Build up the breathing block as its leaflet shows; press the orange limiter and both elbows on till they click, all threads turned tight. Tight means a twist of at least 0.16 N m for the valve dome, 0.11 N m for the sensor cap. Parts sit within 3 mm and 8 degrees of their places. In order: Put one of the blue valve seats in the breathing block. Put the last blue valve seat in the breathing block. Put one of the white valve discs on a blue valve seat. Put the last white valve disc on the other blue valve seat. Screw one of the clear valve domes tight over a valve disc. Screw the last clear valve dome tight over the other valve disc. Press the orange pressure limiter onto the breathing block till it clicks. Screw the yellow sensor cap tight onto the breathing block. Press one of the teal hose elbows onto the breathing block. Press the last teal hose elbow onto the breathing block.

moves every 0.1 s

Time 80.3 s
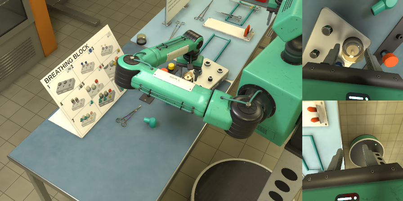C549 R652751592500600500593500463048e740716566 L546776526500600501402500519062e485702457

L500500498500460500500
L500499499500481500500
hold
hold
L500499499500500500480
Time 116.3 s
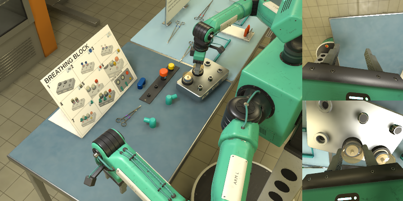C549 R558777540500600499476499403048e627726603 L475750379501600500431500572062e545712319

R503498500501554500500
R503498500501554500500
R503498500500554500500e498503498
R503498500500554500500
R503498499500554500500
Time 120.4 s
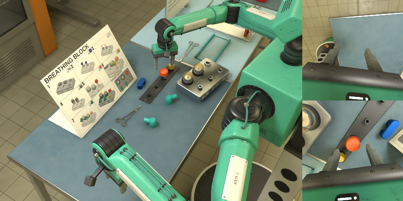C549 R518774540500600500403500475064e598727588 L475750379501600500431500572062e545712319

R501513499
R501513500
R501512500
R501511500
R501508500
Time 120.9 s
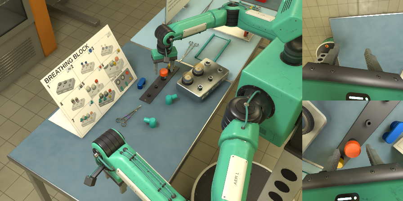C549 R517782540500600500403500475064e598731587 L475750379501600500431500572062e545712319

R502506500
R502503500
hold
hold
R501499500500500500460
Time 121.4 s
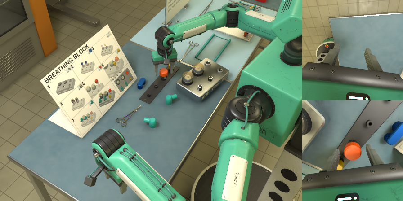C549 R518783540500600500403500475064e598732587 L475750379501600500431500572062e545712319

R501499500500500500460
R502499500500500500460
R502499500500500500460
R502496500
R502483500
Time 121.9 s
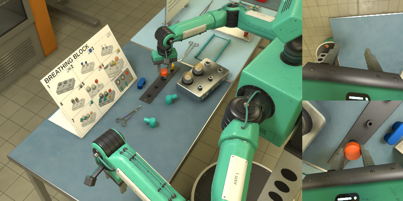C549 R518782540500600500403500475038e598731587 L475750379501600500431500572062e545712319

R503467501
R507455501
R511450502
R521455505
R532465508e523473518
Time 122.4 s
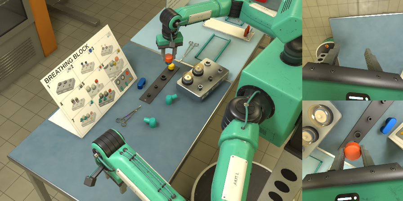C549 R524760542500600500403500474038e601721591 L475750379501600500431500572062e545712319

R543481511e533473522
R550493513
R553499513
R553500513
R552500513
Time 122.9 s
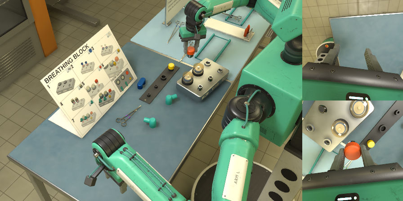C549 R550756549500600500403500475038e623715603 L475750379501600500431500572062e545711319

R552502512
R550508512
R544515511
R529522507
R514524504500500500500
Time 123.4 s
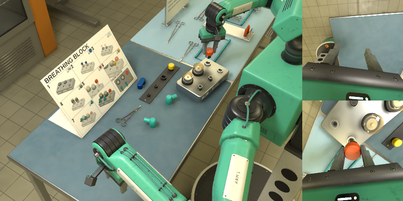C549 R571762554500600500403500475038e646718608 L475750379501600500431500572062e545711319

R505516502
R502505500
hold
hold
R502504501
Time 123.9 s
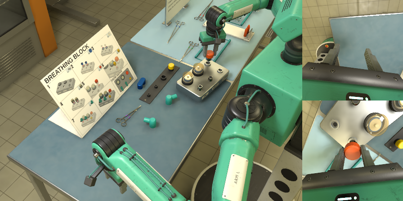C549 R572767554500600500403500475038e647720608 L475750379501600500431500572062e545711319

R502508501
R501509501
R501506501
R502505500500504500500
R502505500500509500500
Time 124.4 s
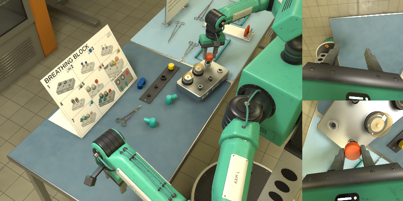C549 R572771555500600500403500477038e648723608 L475750379501600500431500572062e545711319

R502505500500511500500
R502506500500510500500
R502507499500506500500
R502506499e498499500
R502507499
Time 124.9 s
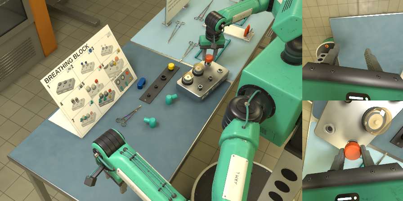C549 R572773555500600501400500490038e648723608 L475750379501600500431500572062e545712319

R502509499
R502511499
R502512499
hold
hold
hold
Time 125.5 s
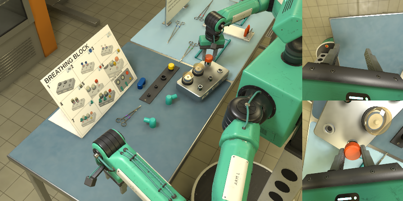C549 R572774555500600501400500490038e648723608 L475750379501600500431500572062e545712319

R503508499
R503504499
R503500499
R502496499
hold
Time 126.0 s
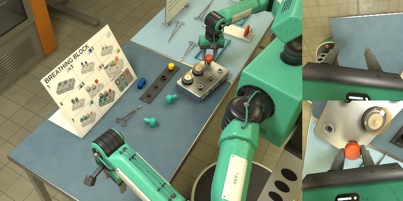C549 R572774555500600501400500490038e648723608 L475750379501600500431500572062e545712319

hold
hold
hold
R502496499499500500514
hold
hold
